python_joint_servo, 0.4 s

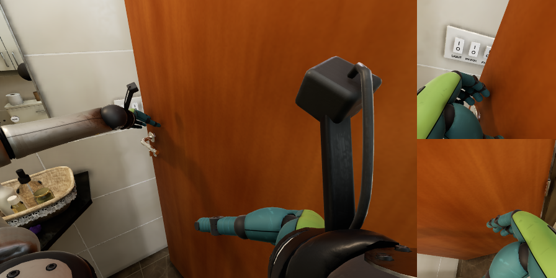R joints 138 11 -84 132 -91 70 3, 270 140 1256, 9 79 -60, 84 -38 -38, 96, tips 15 -12 123, 21 106 124, 4 106 125, -13 107 122, -28 104 102. L joints 66 106 -70 102 -136 42 -51, 480 700 1156, 81 -5 -58, -6 -100 -1, 64, tips 15 -7 125, 21 -87 125, 4 -87 125, -12 -87 122, -27 -89 109. Camera 117 61 1477, 64 59 -50, 68 -74 0
right.servo_j([2.405, 0.191, -1.463, 2.308, -1.592, 1.220, 0.050])
right.gripper.move(0.096)
right.move_thumb(0.015, -0.012, 0.123)
right.move_index(0.021, 0.106, 0.124)
right.move_middle(0.004, 0.106, 0.125)
right.move_ring(-0.013, 0.107, 0.122)
right.move_little(-0.028, 0.104, 0.102)
left.servo_j([1.151, 1.857, -1.216, 1.780, -2.374, 0.725, -0.898])
left.gripper.move(0.064)
left.move_thumb(0.015, -0.007, 0.125)
left.move_index(0.021, -0.087, 0.125)
left.move_middle(0.004, -0.087, 0.125)
left.move_ring(-0.012, -0.087, 0.122)
left.move_little(-0.027, -0.089, 0.109)

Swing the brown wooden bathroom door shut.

right.servo_j([2.404, 0.191, -1.464, 2.307, -1.592, 1.219, 0.048])
left.servo_j([1.134, 1.629, -1.119, 1.572, -2.342, 0.724, -1.068])
left.gripper.move(0.065)
left.move_index(0.021, -0.086, 0.125)
